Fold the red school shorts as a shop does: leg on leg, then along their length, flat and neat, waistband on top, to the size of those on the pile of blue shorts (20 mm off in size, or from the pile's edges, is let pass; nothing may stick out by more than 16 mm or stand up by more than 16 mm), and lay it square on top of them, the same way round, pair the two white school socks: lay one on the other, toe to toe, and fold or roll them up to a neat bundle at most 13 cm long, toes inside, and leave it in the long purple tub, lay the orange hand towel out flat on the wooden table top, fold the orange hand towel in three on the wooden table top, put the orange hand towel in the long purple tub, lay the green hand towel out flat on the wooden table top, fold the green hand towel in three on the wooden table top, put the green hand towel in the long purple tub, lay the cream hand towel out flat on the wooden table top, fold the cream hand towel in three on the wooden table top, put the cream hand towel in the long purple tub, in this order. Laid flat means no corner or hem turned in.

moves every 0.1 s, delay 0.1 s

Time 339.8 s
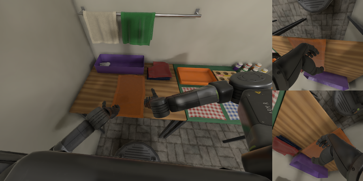C553 R527623338494522597501597478052t515513624i521580625m504580625r487580622l472583609e597563301 L456635323465538586446417515052t515487624i521420625m504420625r487420621l472417610e406623245 E505552

R520490524503500500500 L497497511499486489500
R520490524503500500500 L496497511500486489500
R520491523503500500500 L496496511500486488500e517507501
R520491523503500501500 L495497511499485488500
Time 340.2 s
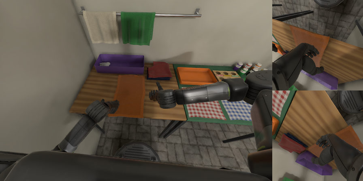C553 R536619349495518598501598482052t515513624i521580625m504580625r487580622l472583609e606558295 L453634328454546576430428501052t515487624i521420625m504420625r487420621l472417610e413626247 E505552

R518493521503500501500e511491492 L496498510499486490500
R517493520503500500500 L496498510499488491500
R515494518 L496498509499489491500
R512495514502500500500 L496498507500491492500
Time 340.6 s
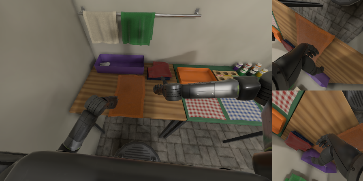C553 R543616358494514599501599486052t515513624i521580625m504580625r487580622l472583609e610555292 L451633332448555566421439488052t515487624i521420625m504420625r487420621l472417610e419628248 E505552

R507497508 L498499503500494496500
R503498503 L499499501
hold
hold
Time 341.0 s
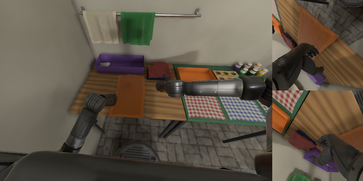C553 R546615361494512599501599488052t515513624i521580625m504580625r487580622l472583609e611555291 L451633333446558562419444483052t515487624i521420625m504420625r487420621l472417610e421629249 E505552

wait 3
R499499499 L499500499
R498499499
L499499499
hold
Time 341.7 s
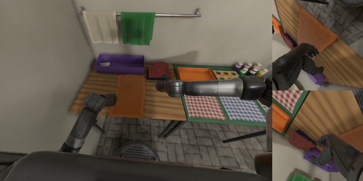C553 R546615361494512599501599488052t515513624i521580625m504580625r487580622l472583609e611555291 L450633333446558562419443483052t515487624i521420625m504420625r487420621l472417610e420629249 E505552

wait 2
R500500499
R498501499499500501500
R495504498497500503500
R491506498495500506500
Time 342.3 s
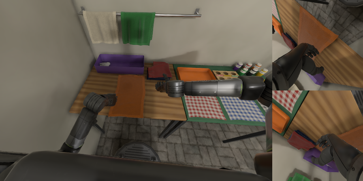C553 R545616361494514599499599486052t515513624i521580625m504580625r487580622l472583609e610555292 L450633333446557562419443483052t515487624i521420625m504420625r487420621l472417610e420629249 E505552

R487509497493500508500
R483511495491501510500e497509502
R478512494489501513500e496513502
R474512493487501516500e495514502
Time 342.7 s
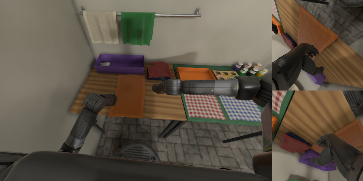C553 R538621359493525597485595474052t515513624i521580625m504580625r487580622l472583609e609559293 L450633333446557562419443483052t515487624i521420625m504420625r487420621l472417610e420629249 E505552

R469511492486501519500e494514503
R465509490484502521500e493516503
R461507489483503524500e493519502
R457501490482504527500e492520501
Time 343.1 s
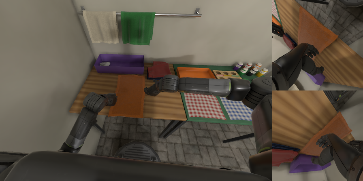C553 R524625355485542589457579456052t515513624i521580625m504580625r487580622l472583609e606565294 L450633333446557562419443483052t515487624i521420625m504420625r487420621l472417610e420629249 E505552

R454496491481505531500e492522500
R453488494481507534500e492523499
R455481498480509536500e491525498
R457474503480511538500e490527497
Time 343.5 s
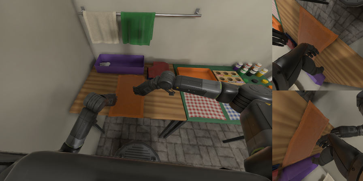C553 R504622352470556578424536445052t515513624i521580625m504580625r487580622l472583609e602575294 L450633333446558562419443483052t515487624i521420625m504420625r487420621l472417610e420629249 E505552

R464468509480513540500
R471463516479515541500
R483460525478518542500
R494461533477521543500e488529491
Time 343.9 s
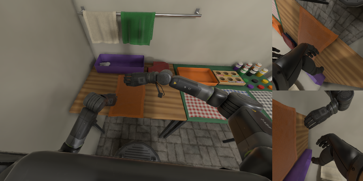C553 R492610357455556570411480459052t515513624i521580625m504580625r487580622l472583609e599583292 L450633333446558562419443483052t515487624i521420625m504420625r487420621l472417610e420629249 E505552

R508466539476523542500e489527489
R518472544477525540500e487525490
R520476546483526534500e486519495
R517481544488528526500e484511502
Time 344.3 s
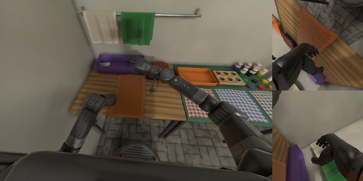C553 R496595376448549570438422508052t515513624i521580625m504580625r487580622l472583609e592596288 L450633333446558562419443483052t515487624i521420625m504420625r487420621l472417610e420629248 E505552

R518491542488529519500
R521506538484530514500e483504506
R521518530481528510500e484504505
R521530521478526506500e484504505
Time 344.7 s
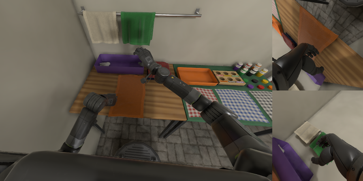C553 R504595391464553577464416541052t515513624i521580625m504580625r487580622l472583609e588597290 L450633333446558562419443483052t515487624i521420625m504420625r487420621l472417610e420629248 E505552

R518537512476522502500e485503505
R515541504474519500500e486502505
R517540499473517500500e487500505
R519537495473514499500e489500504
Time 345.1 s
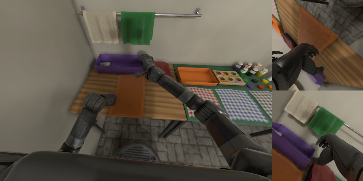C553 R514614395485580558488440579052t515513624i521580625m504580625r487580622l472583609e580598292 L450633333446558562419443483052t515487624i521420625m504420625r487420621l472417610e421629249 E505552

R518534491473511499500e490500503
R513532486475509500500e491500503
R508527483477506500500e492500503
R505522482479504500500e493500503
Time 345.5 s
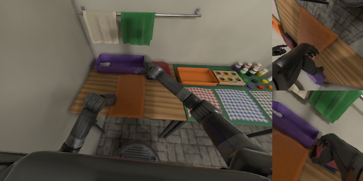C553 R519628390491595531499469595052t515513624i521580625m504580625r487580622l472583609e578599293 L450633333446558562419443483052t515487624i521420625m504420625r487420621l472417610e420629248 E505552

R503518482481502500500e494499503
R501513483485501500500e495499502
R500509486488500500500e496500501
R500507489491500500500
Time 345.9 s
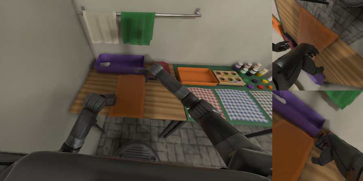C553 R520635382491599507501493600052t515513624i521580625m504580625r487580622l472583609e575599294 L450633333446558562419443483052t515487624i521420625m504420625r487420621l472417610e421629248 E505552

R500504493494500500500
hold
hold
hold
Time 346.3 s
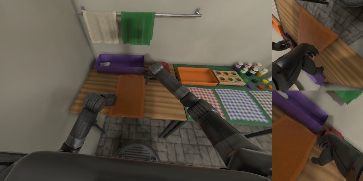C553 R520637380491600500501500600052t515513624i521580625m504580625r487580622l472583609e574599294 L450633333446558562419443483052t515487624i521420625m504420625r487420621l472417610e421629248 E505552

hold
hold
hold
R501498499
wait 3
R500500500 L501499504500497497500
R500501500 L502499508500494495500
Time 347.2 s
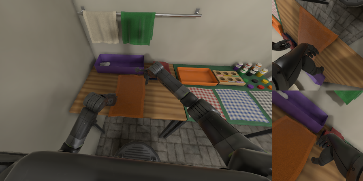C553 R520636379491600500501500600052t515513624i521580625m504580625r487580622l472583609e574599294 L450633333446558562419443483052t515487624i521420625m504420625r487420621l472417610e420629248 E505552

R499502500 L503499511500493494500
R499502499 L503498512499492493500
R498502499 L503498513499491492500
R498502499 L504498514499490492500
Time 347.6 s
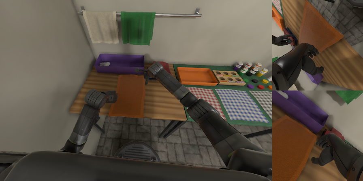C553 R520637380491600500501500600052t515513624i521580625m504580625r487580622l472583609e574599294 L451633337446562556417450475052t515487624i521420625m504420625r487420621l472417610e425629252 E505552

R498502499 L504499515499489491500e512500514
R498502500 L504499516499488490500e505497516
R498503500 L504499517499488490500e499495518
R498503499 L504499518499487490500e499495519
